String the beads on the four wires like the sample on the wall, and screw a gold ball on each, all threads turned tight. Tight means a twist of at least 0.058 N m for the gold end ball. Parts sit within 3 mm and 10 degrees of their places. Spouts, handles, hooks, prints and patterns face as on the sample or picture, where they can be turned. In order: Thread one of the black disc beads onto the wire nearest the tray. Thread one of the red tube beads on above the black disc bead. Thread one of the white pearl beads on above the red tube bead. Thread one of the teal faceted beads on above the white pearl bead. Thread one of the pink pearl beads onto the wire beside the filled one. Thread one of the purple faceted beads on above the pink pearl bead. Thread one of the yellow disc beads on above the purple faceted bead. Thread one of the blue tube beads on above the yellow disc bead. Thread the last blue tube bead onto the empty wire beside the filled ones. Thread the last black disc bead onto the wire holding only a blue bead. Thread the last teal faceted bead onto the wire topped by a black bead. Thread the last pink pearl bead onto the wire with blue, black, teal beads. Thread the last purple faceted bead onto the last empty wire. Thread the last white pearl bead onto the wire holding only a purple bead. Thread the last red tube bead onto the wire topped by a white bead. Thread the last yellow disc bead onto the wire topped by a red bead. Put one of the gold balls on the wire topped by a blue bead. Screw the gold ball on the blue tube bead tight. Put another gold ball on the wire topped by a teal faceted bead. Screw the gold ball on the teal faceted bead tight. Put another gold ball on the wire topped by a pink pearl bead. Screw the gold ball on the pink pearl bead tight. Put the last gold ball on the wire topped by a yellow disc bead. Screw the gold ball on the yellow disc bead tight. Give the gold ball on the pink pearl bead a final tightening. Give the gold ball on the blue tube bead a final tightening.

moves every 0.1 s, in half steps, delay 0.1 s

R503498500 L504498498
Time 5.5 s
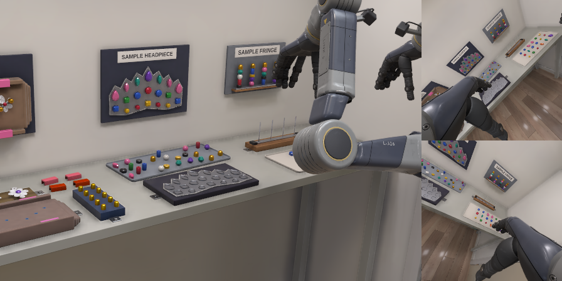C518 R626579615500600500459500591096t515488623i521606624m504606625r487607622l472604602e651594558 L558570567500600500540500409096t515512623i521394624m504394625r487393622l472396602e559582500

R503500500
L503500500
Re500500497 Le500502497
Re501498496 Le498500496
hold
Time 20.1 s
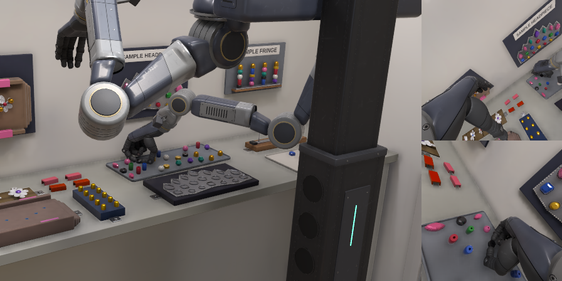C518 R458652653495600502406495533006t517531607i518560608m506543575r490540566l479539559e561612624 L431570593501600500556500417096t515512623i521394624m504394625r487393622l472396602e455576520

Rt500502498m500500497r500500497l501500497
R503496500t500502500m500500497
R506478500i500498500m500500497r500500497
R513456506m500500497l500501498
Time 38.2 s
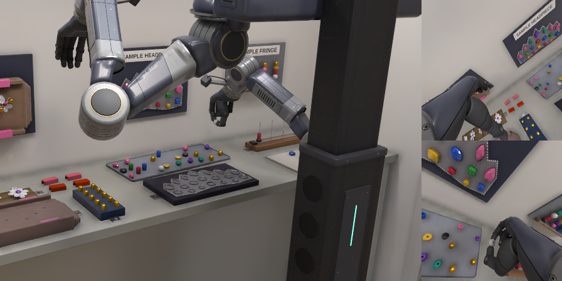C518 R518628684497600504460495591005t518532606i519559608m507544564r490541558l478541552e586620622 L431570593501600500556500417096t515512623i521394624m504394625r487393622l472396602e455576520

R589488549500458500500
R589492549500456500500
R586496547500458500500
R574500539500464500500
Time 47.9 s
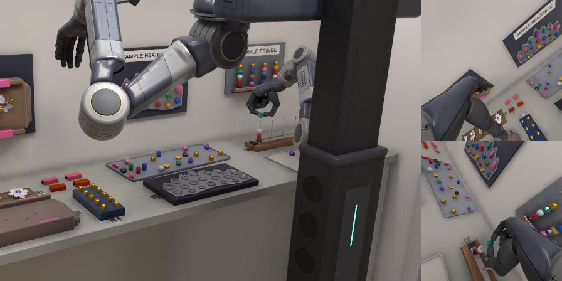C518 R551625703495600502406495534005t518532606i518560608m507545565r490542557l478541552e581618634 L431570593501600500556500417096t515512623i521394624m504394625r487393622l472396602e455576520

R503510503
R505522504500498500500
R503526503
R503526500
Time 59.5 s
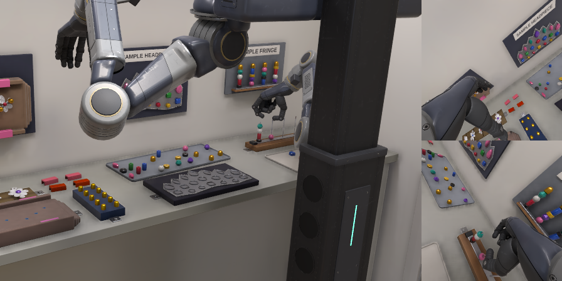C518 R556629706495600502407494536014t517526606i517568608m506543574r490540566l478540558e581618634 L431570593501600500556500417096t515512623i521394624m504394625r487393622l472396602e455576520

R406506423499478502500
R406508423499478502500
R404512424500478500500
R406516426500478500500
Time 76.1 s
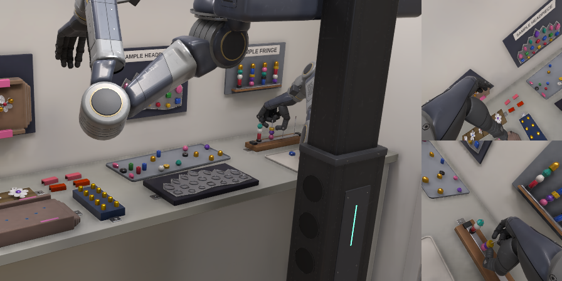C518 R562637711495600502413495549012t518528607i517566608m507544574r490540565l479539559e584619631 L431570593501600500556500417096t515512623i521394624m504394625r487393622l472396602e455576520

R475460486497508503500
R445472472493516505500
R419486460489524507500
R405496451489530509500
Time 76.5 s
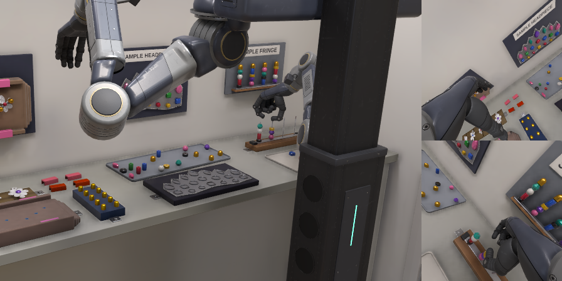C518 R555629708494600500417494555012t518528607i517566608m507544574r490540566l479539560e583619631 L431570593501600500556500417096t515512623i521394624m504394625r487393622l472396602e455576520

R401500450489532509500
R399504449491532511500
R399508452491532511500
R399510452490532512500
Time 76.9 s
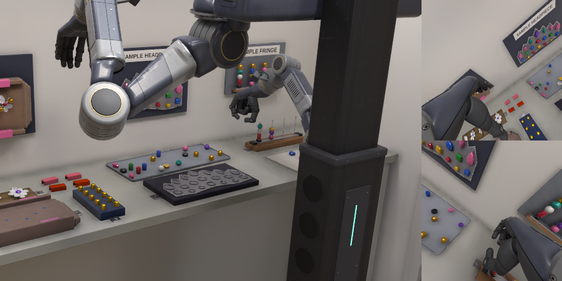C518 R533629697487599495432495573012t518528607i517566608m507544574r490540566l479539560e588620623 L431570593501600500556500417096t515512623i521394624m504394625r487393622l472396602e455576520

R401510450491532514500
R401512450494532513500
R401514450494532513500
R401516450494532513500e463496495
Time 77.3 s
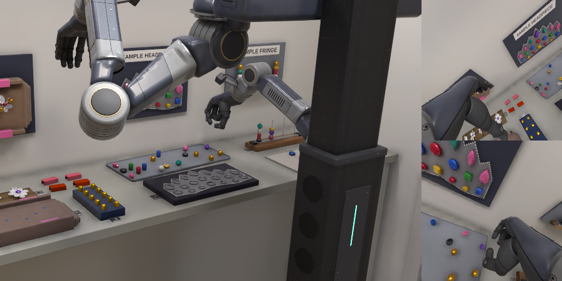C518 R510632686477597493452494587012t518528607i517566608m507544574r490540566l479539560e588620622 L431570593501600500556500417096t515512623i521394624m504394625r487393622l472396602e455576520

R402520451494532513500
R402524451496532515500
R405526454496532515500
R420530458497526513500
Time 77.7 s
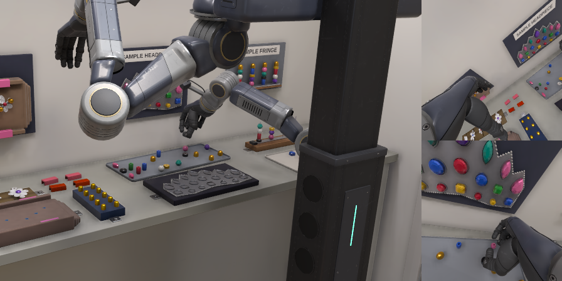C518 R487637675466594496475495597012t518528607i517566608m507544574r490540566l479539560e578619621 L431570593501600500556500417096t515512623i521394624m504394625r487393622l472396602e455576520

R438532468499520510500
R464528480499514507500
R486518491
R497510497
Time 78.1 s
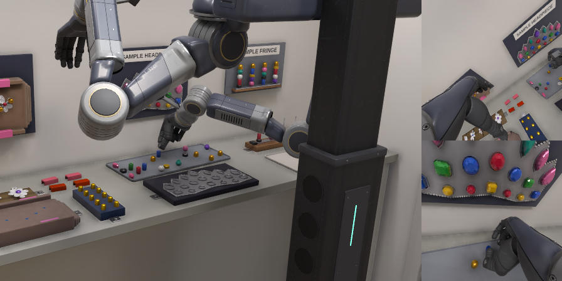C518 R472643667459591501491495599012t518528607i517566608m507544574r490540566l479539560e570616619 L431570593501600500556500417096t515512623i521394624m504394625r487393622l472396602e455576520

hold
hold
hold
hold
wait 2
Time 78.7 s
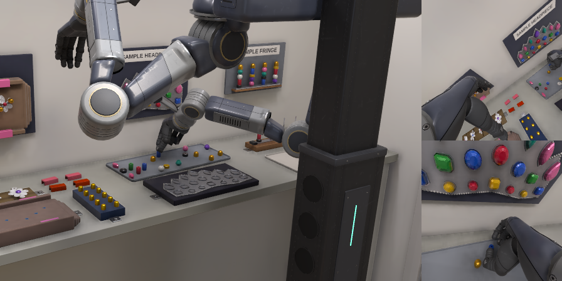C518 R471645667459591501491495599012t518528607i517566608m507544574r490540566l479539560e570616619 L431570593501600500556500417096t515512623i521394624m504394625r487393622l472396602e455576520

R504510501500502500500
R504522501
R504524501
R503522500t500504500i501495500
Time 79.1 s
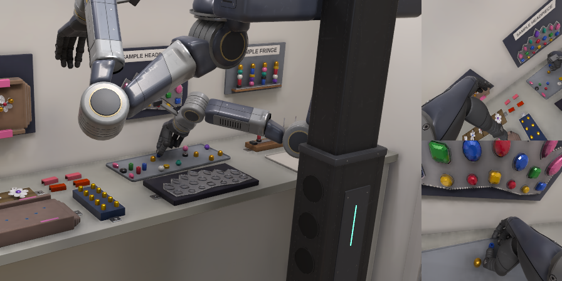C518 R471648667459591501492495600012t518528607i517566608m507544574r490540566l479539560e570616619 L431570593501600500556500417096t515512623i521394624m504394625r487393622l472396602e455576520

R503516500t500505500
R503508500i501494500
R503502500i500494500
Ri500494500
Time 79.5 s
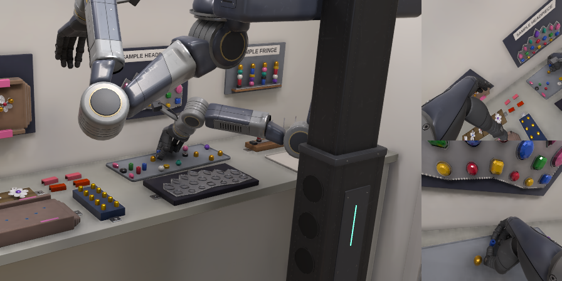C518 R471651667459591501492495600005t518532607i518561608m507544574r490540566l479539560e571617619 L431570593501600500556500417096t515512623i521394624m504394625r487393622l472396602e455576520

Rt500502500i501494500
Rt500499499i500499499
Rt500502497i500498497m500500497r500501498l500500498
Ri500498497r500500497
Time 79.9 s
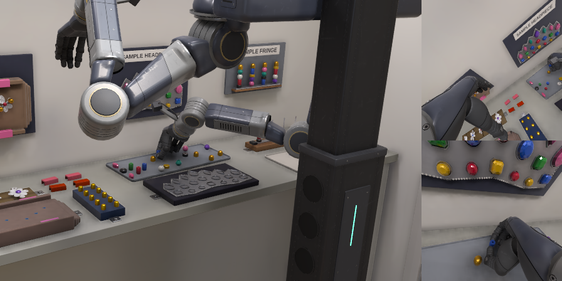C518 R471651667459591501492495600003t517532607i519557609m507544574r490540566l479539560e571617619 L431570593501600500556500417096t515512623i521394624m504394625r487393622l472396602e455576520

R503496500t501505498i501496498m500500497l501500497
R504480501500498500500m500500497r500500497
R512460505500496500500m500500497r500500497l501500498
R537444515500484500500t500503499m500500497l500500498
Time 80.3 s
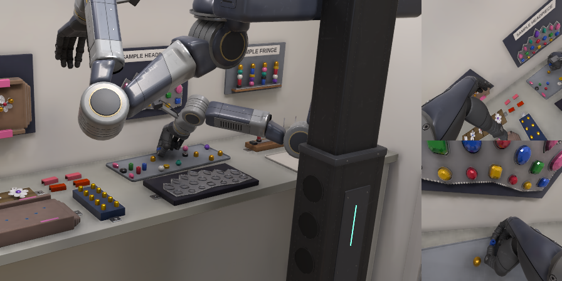C518 R472648668459591501491495599002t518534606i519557608m507544570r490540562l479539557e571617619 L431570593501600500556500417096t515512623i521394624m504394625r487393622l472396602e455576520

R562438529500472500500t500502499i501495498m500500497r500500497l500500498
R581444537500464500500
R590454542500458500500m500500497r500501498l500501498
R593464545500456500500
